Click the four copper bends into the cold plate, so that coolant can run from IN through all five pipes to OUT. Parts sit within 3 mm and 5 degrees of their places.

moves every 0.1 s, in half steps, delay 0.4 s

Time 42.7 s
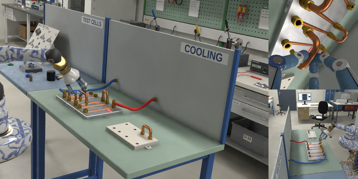C518 R449645678553576538562435543006t500482647i505505647m494505646e335605661

R500510500495500504500
R500512500495500504500
R500514500e505510503
R500516500499500502500e502514504
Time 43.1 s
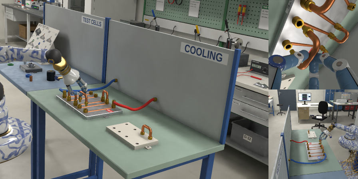C518 R449646678552577537563436544006t500482647i505505647m494505646e335605661

R500518500
R500516500
hold
hold
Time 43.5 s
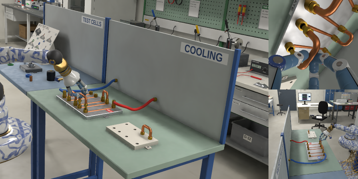C518 R449649678551578535564438546006t500482647i505505647m494505646e336607662

hold
R500502500
R500502500t500518491i480486484m519487486
R500508500t500527484i470480471m529482474
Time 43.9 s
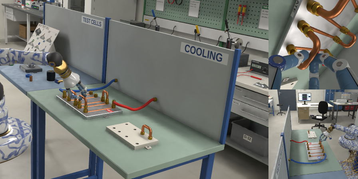C518 R449651678551578535564438545006t500482647i505506647m494505646e336608662

R500514500t500532479i465477463m534479466
R500520500t500532479i465477462m534478465
R500524500
R500524500
R502518501
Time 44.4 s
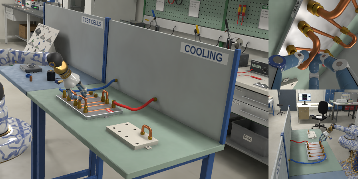C518 R449651678551578535564438545005t500484646i504506647m494506646e336608662

R502508501
R502500501t500529481
R502496501
R502494501
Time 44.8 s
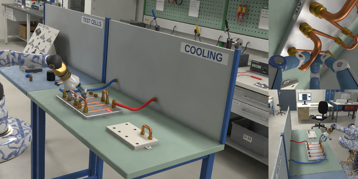C518 R449653678552578536563437545005t500486645i504508647m495507646e335609662

Rt500530480
hold
hold
R500498500t500528482i469478467m530480470
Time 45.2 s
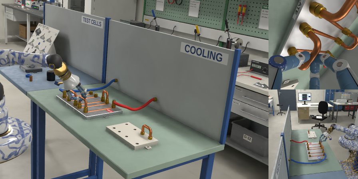C518 R449653678551579535564438546005t500485646i504506647m495506646e336608662

R500500500t500514491i486488485m514490487
Rt500498499i508501498m492502499
Rt500492500i517507500m484507501
Rt500491501
Ri514506502m488506502
Rt500498500i506502501m495502501
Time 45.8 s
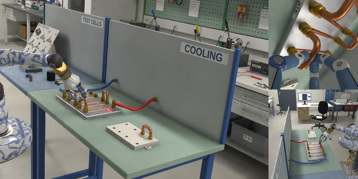C518 R449653678551579535564438546006t500483646i505506646m494506645e336608662

Ri502501500
R500498497t500501500
R490486493i499500500
R482470484e484490491
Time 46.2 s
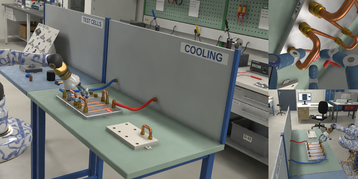C518 R449653678551579535564438546034t500474647i521512646m479512646e336608662

R475452473e482480487
R479442461
R507450441500500500500
R542468427501500498500
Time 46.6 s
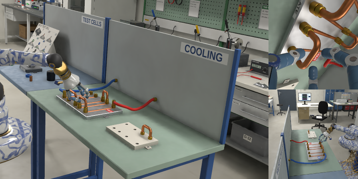C518 R448651677551578535564438546034t500475647i522513646m478512647e334607661

R569486419501500498500e587462520
R581496420501500498500e607470522
R586502421501500498500
R586504421502500497500
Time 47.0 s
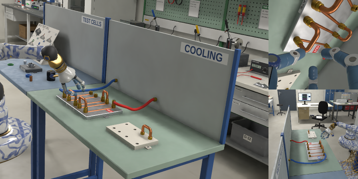C518 R447640667551578536563438545034t500475647i522513646m478512647e337599660

R586502421e619474498
R584502423501502496500e617482490
R584504423e619486481
R584504420502502497500e621488471
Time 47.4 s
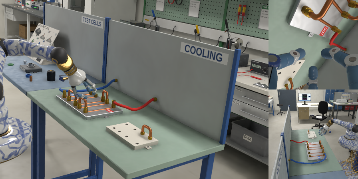C518 R463640651552577537563436545034t500475647i521513646m478512647e361591663

R584502420e617490463
R586502421502500497500e613494455
R584502423502500497500e606500450
R584504423502502497500e601506444
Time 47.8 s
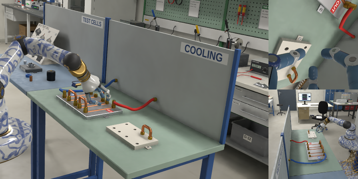C518 R481640634553576538561435544034t500475647i521513646m478512647e386588659

R583504424502502497500e594508439
R581508430e586514438
R576518448501500496500e571522448
R569528468e556528459
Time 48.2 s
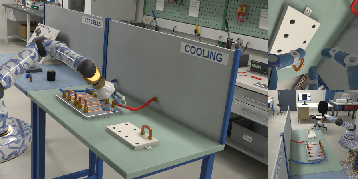C518 R499641618554574540560433543034t500475647i521513646m478512647e410587648

R550528491e535526478
R531526505
R514516508501502498500
hold
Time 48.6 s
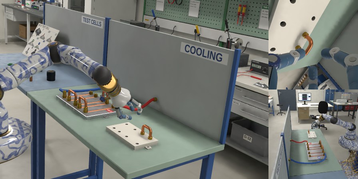C518 R516644605556573540559431542034t500475647i521513646m478512647e426591637

hold
hold
hold
hold
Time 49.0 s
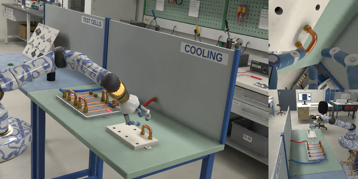C518 R522648604556572540559431542034t500475647i521513646m478512647e428594636

R511512508
R521524515
R524530517
R522528518t500503500i498499500m503499500
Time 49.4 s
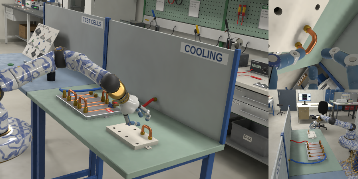C518 R522648605557572540559431542034t500475647i521513646m478512647e428594636

R520526514t500505500i496498500m504498500
R516522512500502500500t500505500i496498500m505498500
R510514507t500505500i496498500m504497500
R505506503t500505500i496497500m504497500
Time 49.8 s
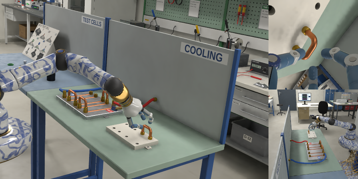C518 R526654608556572540559431542033t500476647i521512646m478512647e430597635

R502502501t500505500i496497500m505497500
Rt500505500i496497500m505498500
Rt500499500i500499500m505497500
Ri501500499m506496499
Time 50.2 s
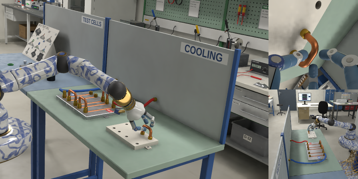C518 R529657610557572540559431541021t500482647i517510646m483509647e431599635

Rm506495499
Rm506495499
Rm506495499
Rm506495499
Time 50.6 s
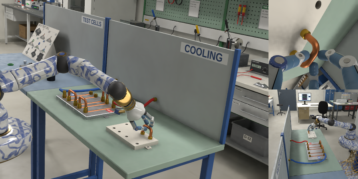C518 R529657610557572540559431541017t500482647i515509647m488508648e430599635

Rt500505498i497498499m505495496
Rt500510496i491495496m510492493
Rt500515493i486492492m515489488
Ri488493493m513488489
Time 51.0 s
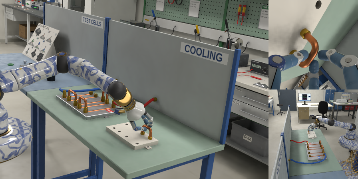C518 R529657610557572540559431541016t500481647i516509646m492507648e430599635

Rt500514493i490494494m513488490
Ri491494495
R500498500
R500484500e499500502
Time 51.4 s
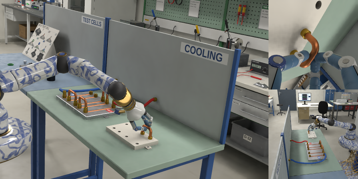C518 R529657610557572540559431541007t500483646i509506643m497506645e430599635

R500468500
R500454500
R499440502
R495424511e484468501
R487414525e473464510
R473416549e457462526
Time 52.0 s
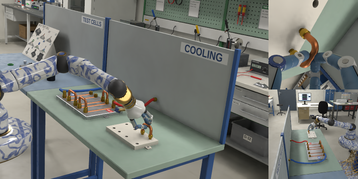C518 R529653610557572540559431541007t500483646i509506643m498506645e430597635

R461428568e439464540
R451452586e431474549
R447476595e425488554
R444490600500498500500e421498557
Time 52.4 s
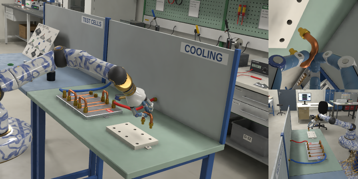C518 R527637613557572540559431541007t500483646i509506643m498506645e424590638

R444496600e421504552
R444500600e420506547
R444500600e420512544
R444500600
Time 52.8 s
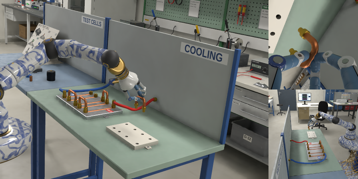C518 R517628632557572540559431541007t500483646i509506643m498506645e408586649

R444498600
R444500600e424516527
R444500600e428524525
R444500600e430520519
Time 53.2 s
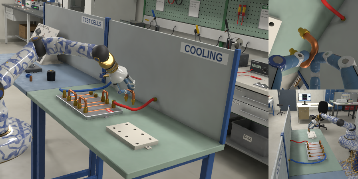C518 R505628653557572540559431542007t500483646i509506643m498506645e392588658

R444498600e434518514
R445500598e440520512
R443500602503498500500e444522509
R442500599e450526509
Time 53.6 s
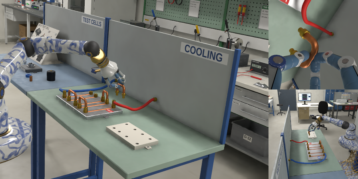C518 R493628674557572540559431542007t500483646i509506643m498506645e376592663

R444498600
R445500598
R444500600e472524505
R442504599e477530505
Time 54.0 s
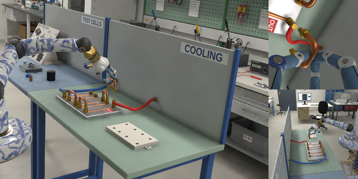C518 R482628695556572540559431541007t500483646i509506643m498506645e364597665

R442512599e479532505
R446524594
R451538586
R463550567
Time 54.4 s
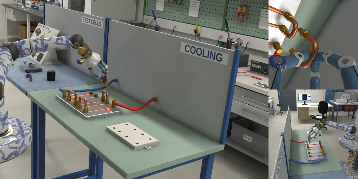C518 R470628716557572540559431541007t500483646i509506643m498506645e358602666

R473558545
R485552524e497536505
R493540510
R499522502
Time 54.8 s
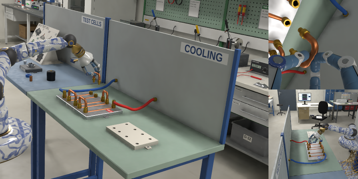C518 R459635735557572540559431541007t500483646i509506643m498506645e356608668

hold
hold
hold
R501504498502502501500
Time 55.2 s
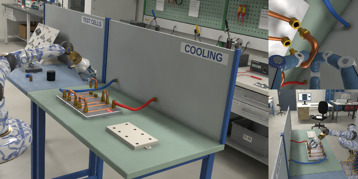C518 R457645740557572541559430541007t500483646i509506643m498506645e355614668

R503508500504504501500
R503510500504506501500
R504510498503506502500
R502512497503504502500
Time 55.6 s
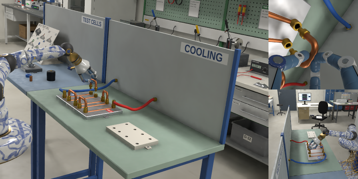C518 R457645740557572541559430541007t500483646i509506643m498506645e355614668

R501516498
R500518500
R500516500
R500510500
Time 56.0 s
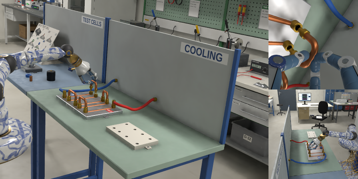C518 R458648740557571541561430536007t500483646i509506643m498506645e355615668

hold
R500506500
hold
Rt500516492i487492492m515486487
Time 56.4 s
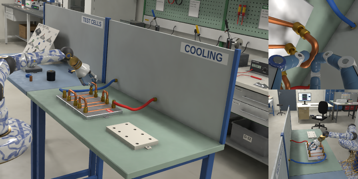C518 R457650740557571541561430536007t500484646i509506643m498507645e355617668

R500510500t500525485i477486481m525480475
R500516500t500530480i471482474m530477467
R501522498
R501524498m530476467
R500524500
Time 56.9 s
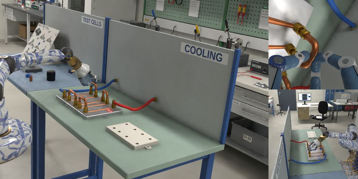C518 R457650740557571541561430536006t500485646i509506643m498507645e354617668

R502522501t500527482
R503512502
R502500501e506506502
R502496501
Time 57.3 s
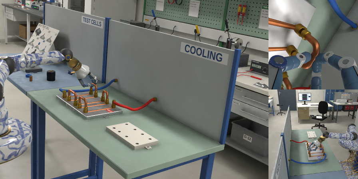C518 R457652740558570541561429535006t500488644i509508643m499509645e354618668

R502494501
R500494500
R500494500t500528481
hold
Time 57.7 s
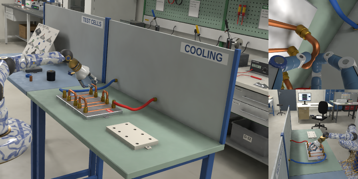C518 R457653740557571541561430536006t500487645i509507643m499508645e354619668

hold
R500498500t500526483i474483477m527480471
Rt500512493i488491491m511490488
Rt500495500i506502501m489502500
Rt500490501i513506503m481507502
Rt500489501
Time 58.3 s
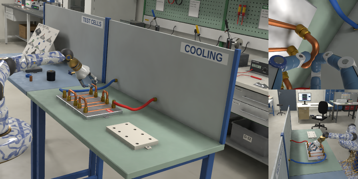C518 R458653740557571541561430536006t500486645i509507643m499507645e355618668

Rm485504503
Rt500498500m494501501
R500500497t500501500
R491490491
R482478487
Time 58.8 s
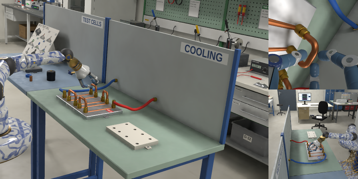C518 R457652740557571541561430536030t500475646i519512646m482513646e355618668

R471464482
R466454476
R461444472e459474488
R462438471e459476485
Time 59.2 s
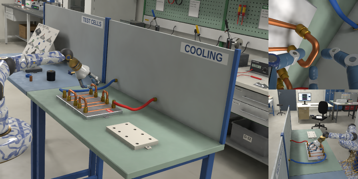C518 R456651739557571541561430536034t500475646i521513646m478513647e352617668

R465430473e464470485
R467426477
R472432480
R477442484
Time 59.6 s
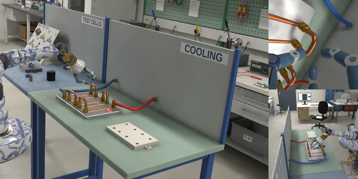C518 R449641734557571541561430536034t500475646i521513646m478513647e344611665

R485456487
R489468492
R493482495
hold
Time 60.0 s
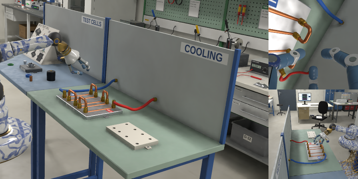C518 R442627729557571541561430536034t500475646i521513646m478513647e339604662

hold
hold
hold
hold
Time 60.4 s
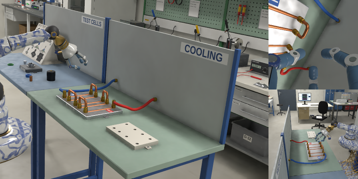C518 R440621727557571541561430536034t500475646i521513646m478513647e338601661

hold
hold
hold
hold
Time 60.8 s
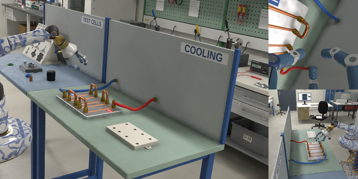C518 R440621727557571541561430536034t500475646i521513646m478513647e338601661

hold
hold
hold
hold
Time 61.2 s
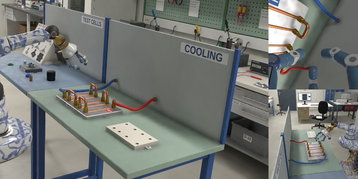C518 R440621727557571541561430536034t500475646i521513646m478513647e338601661

done
